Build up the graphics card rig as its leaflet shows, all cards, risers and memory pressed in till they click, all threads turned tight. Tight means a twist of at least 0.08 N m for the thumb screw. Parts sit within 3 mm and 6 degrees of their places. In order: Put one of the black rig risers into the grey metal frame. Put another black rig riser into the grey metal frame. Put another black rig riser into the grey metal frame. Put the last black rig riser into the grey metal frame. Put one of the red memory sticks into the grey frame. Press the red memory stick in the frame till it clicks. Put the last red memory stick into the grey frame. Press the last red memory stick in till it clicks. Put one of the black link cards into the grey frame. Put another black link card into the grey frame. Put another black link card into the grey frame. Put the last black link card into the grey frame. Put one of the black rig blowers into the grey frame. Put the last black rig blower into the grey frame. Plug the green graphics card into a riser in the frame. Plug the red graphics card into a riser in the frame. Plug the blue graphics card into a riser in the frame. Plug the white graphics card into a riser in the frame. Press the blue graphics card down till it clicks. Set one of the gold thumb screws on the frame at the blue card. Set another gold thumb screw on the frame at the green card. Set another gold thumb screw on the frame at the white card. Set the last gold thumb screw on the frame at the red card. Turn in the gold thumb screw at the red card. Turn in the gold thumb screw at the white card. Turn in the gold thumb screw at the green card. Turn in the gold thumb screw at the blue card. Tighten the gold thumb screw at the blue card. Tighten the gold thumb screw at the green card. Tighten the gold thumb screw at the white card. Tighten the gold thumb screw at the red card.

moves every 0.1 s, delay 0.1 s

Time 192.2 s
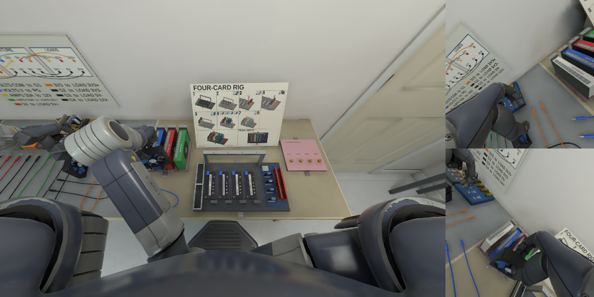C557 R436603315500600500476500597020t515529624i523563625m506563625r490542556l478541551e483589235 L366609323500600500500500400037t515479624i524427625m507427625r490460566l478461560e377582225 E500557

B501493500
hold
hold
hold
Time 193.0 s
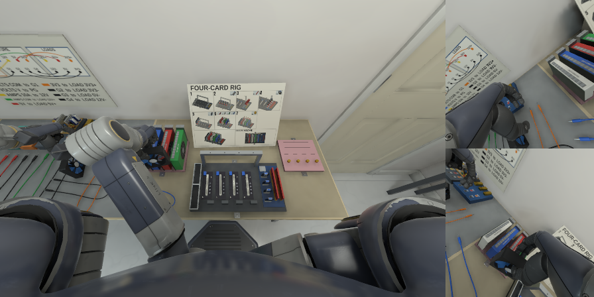C557 R437603315500600500476500597020t515529624i523563625m506563625r490542556l478541551e485590235 L367609323500600500500500400037t515479624i524427625m507427625r490460566l478461560e379582226 E500557

hold
hold
hold
R508502494500493500500 L500499499
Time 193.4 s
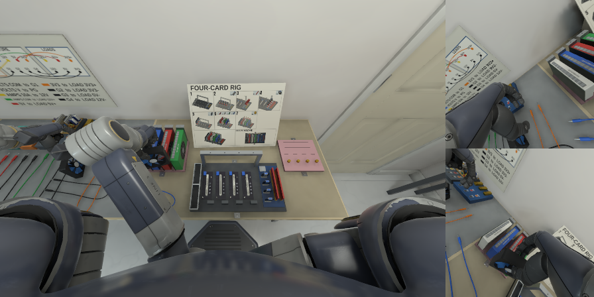C557 R437603315500600500476500597020t514528624i523563625m506563626r490543556l478541551e485590235 L367609323500600500500500400037t515479624i524427625m507427625r490460566l478461560e379582225 E500557

R514506490500486500500 L498499498
R516508488500483500500
R517508488500482500500t503521493i499490497
R518509487500481500500
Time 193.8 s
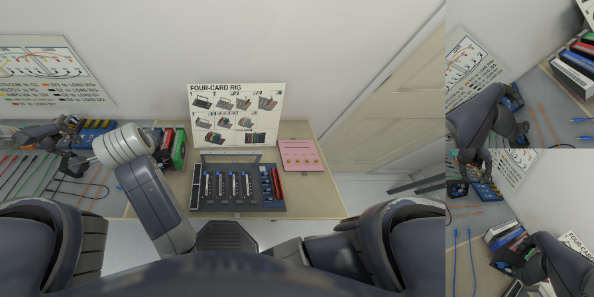C557 R442606311500600500456500590020t514528624i523563625m506563626r490543556l478541551e488594231 L366609323500600500500500400037t515479624i524427625m507427625r490460566l478461560e379582226 E500557

R518509487500481500500e511515496
R518508488500481500500e511515499
R518508488500481500500
R518509487499482500500
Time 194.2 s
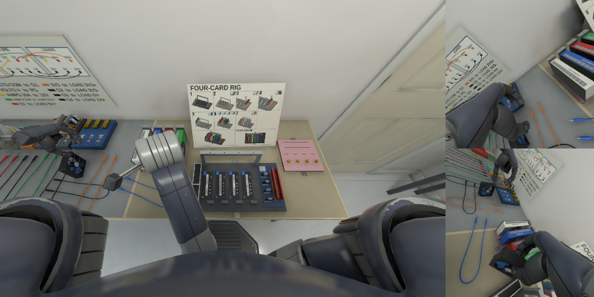C557 R450611306500600501432499573020t514528624i524563625m506563626r490543556l478541551e493601229 L366609323500600500500500400037t515479624i524427625m507427625r490460566l478461560e379582226 E500557

R517509487499482500500
R517508487500481500500 L501499499
R518508487500481500500
R518509488500481500500
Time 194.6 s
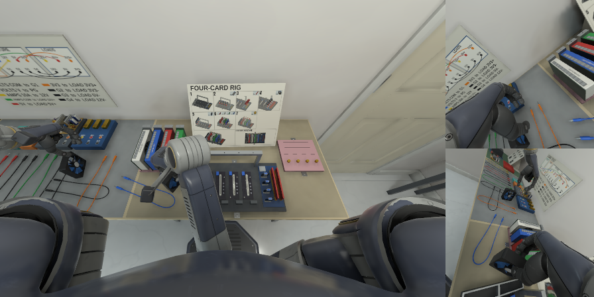C557 R457615301500600500414500551020t514529624i524563625m506563626r490543556l478541551e497605229 L366609323500600500500500400037t515479624i524427625m507427625r490460566l478461560e379582226 E500557

R518509488500481500500
R518509488499481500500
R518509487499482500500e508510508
R517511487500482500500
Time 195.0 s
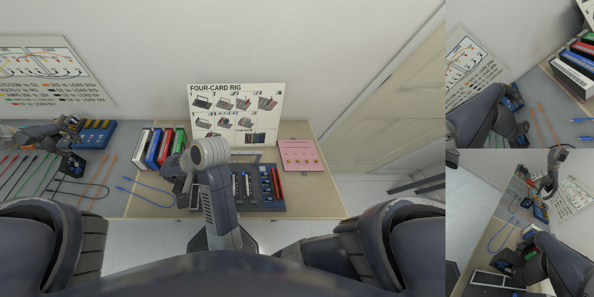C557 R464619296499600500403500524020t514529624i524563625m506563626r490543556l478541551e501610230 L366609323500600500500500400037t515479624i524427625m507427625r490460566l478461560e379582226 E500557

R516514488500482500500
R513519492499487500500
R508522495499493499500
R503514497
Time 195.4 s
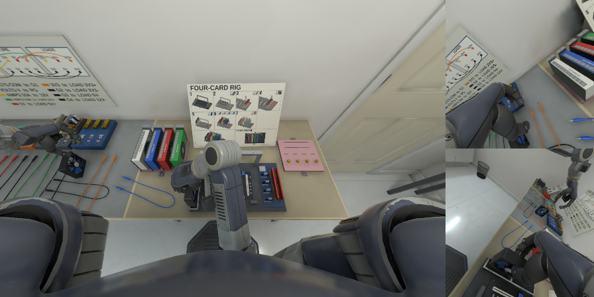C557 R470626292500600500400500501020t514529624i524563625m506563626r490543556l478541551e506615232 L366609323500600500500500400037t515479624i524427625m507427625r490460566l478461560e379582226 E500557

R501504498
hold
hold
R500501500502502501500
R500503500503503501500
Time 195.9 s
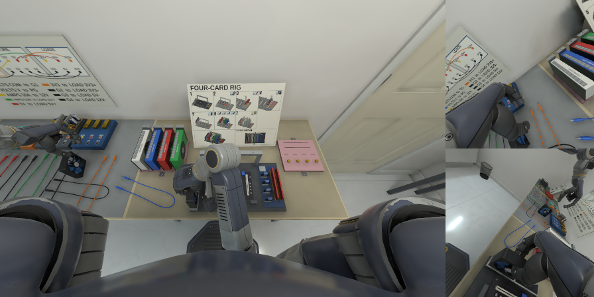C557 R470629291500600499400500500020t514529624i524563625m506563626r490543556l478541551e508616231 L366609323500600500500500400037t515479624i524427625m507427625r490460566l478461560e379582226 E500557

R501504499502502500500t503521493m500488495
R501503499
R500503499
R500504499
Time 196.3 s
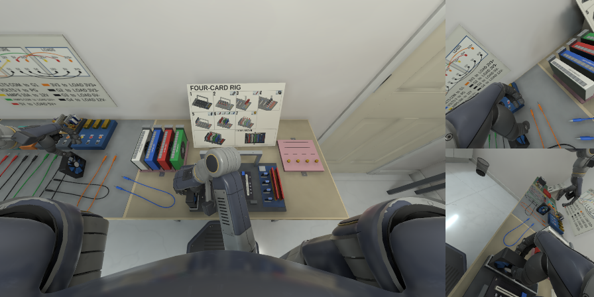C557 R470631291500600502400500503020t515528624i524563625m507563626r490543556l478541551e511618230 L366609323500600500500500400037t515479624i524427625m507427625r490460566l478461560e379582226 E500557

R501508499
R502511499
R501511499
R501509499
